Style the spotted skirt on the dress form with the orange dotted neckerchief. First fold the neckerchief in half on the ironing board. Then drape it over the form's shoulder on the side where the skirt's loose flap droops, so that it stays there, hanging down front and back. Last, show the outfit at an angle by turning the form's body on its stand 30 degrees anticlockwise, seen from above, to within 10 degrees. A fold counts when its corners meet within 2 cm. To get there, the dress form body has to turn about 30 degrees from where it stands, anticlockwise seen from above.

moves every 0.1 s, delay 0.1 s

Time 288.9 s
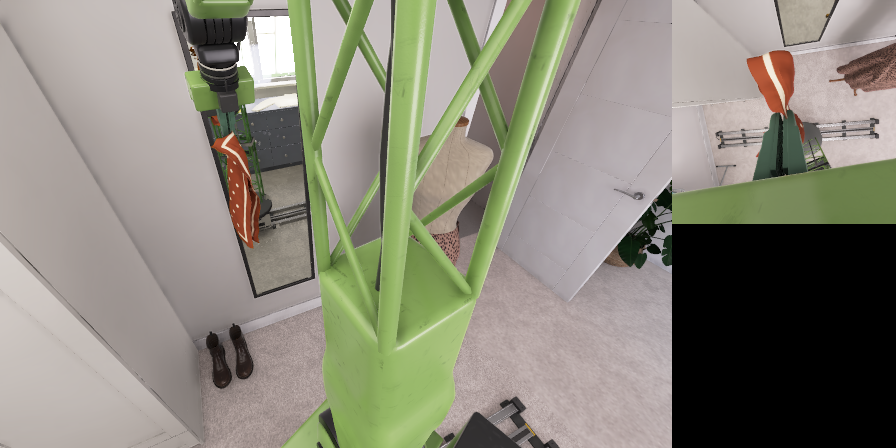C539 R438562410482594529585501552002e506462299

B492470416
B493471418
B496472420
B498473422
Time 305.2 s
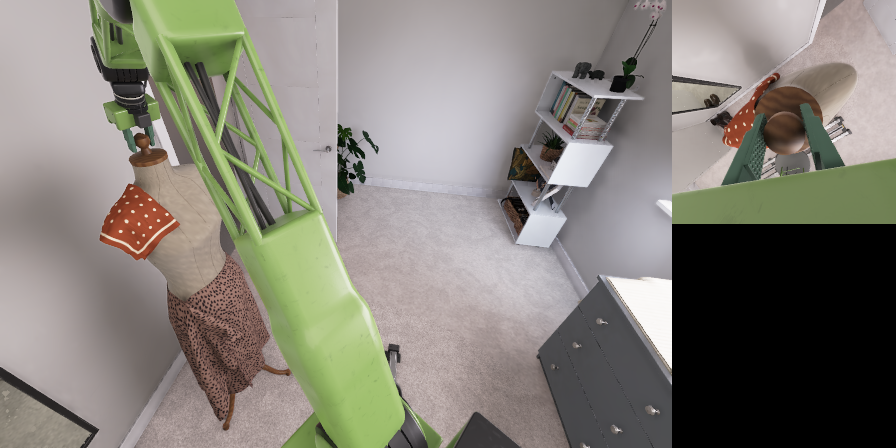C539 R359587450471594518554500584041e450488358

R501500500500500500500
hold
hold
R501500501
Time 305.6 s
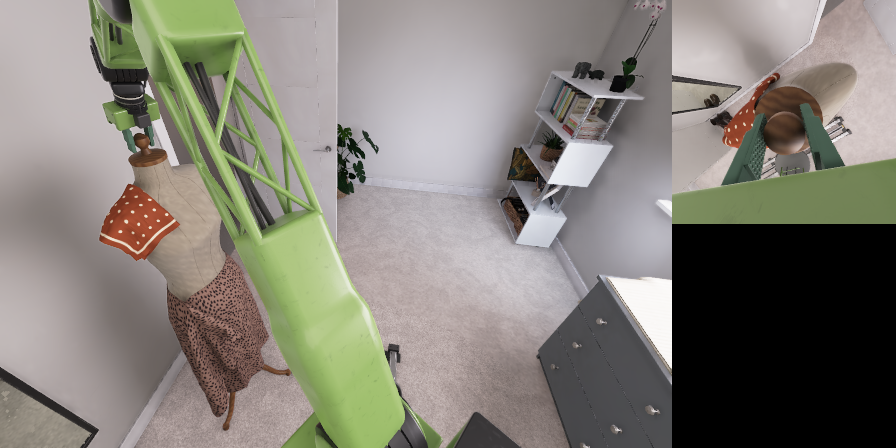C539 R358587450471594518553500585041e450488358

R500500500
hold
hold
hold
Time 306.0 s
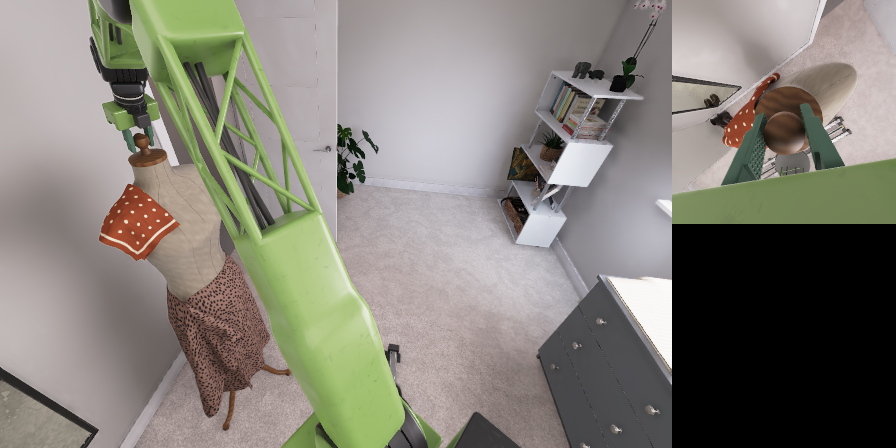C539 R358587450471594518553500585041e450488358

hold
R500500500500500500510
R500500500500500500509
hold
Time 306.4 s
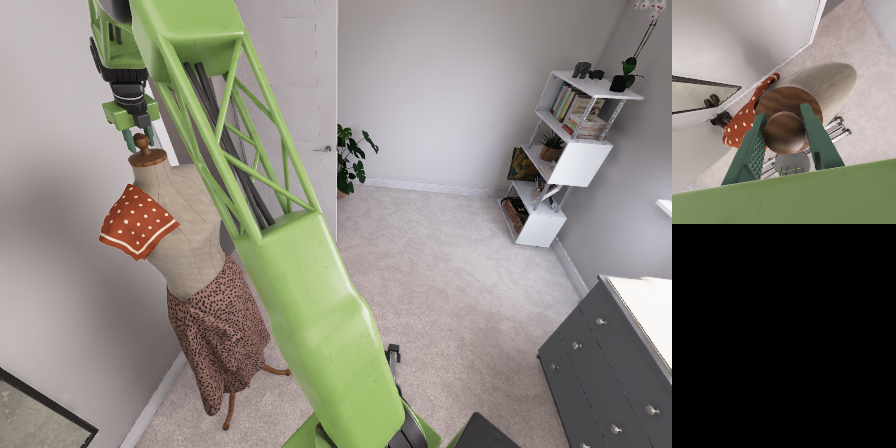C539 R358587450471594518553500585041e450488358

hold
hold
hold
hold
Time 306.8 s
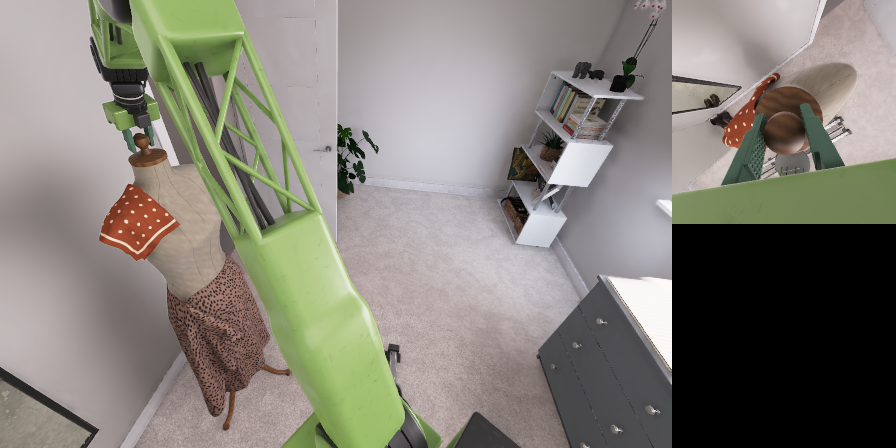C539 R358587450471594518553500585042e450488358

hold
R500500500500500500516
hold
hold
